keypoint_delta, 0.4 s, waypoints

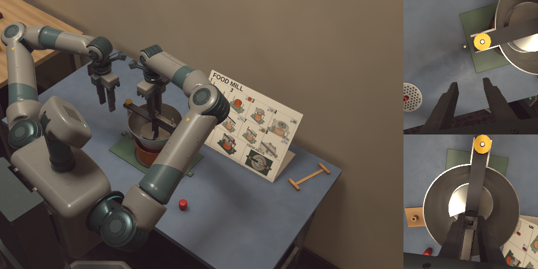R -123 1262 1303, 0 100 -2, 60 1 80, 24. L -309 1271 1351, 0 100 0, 72 -1 -70, 47. Base. Camera 1498, 3 73 69, 100 -4 0

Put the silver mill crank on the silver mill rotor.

R500512499514500519486499482 L500500500 B500500500
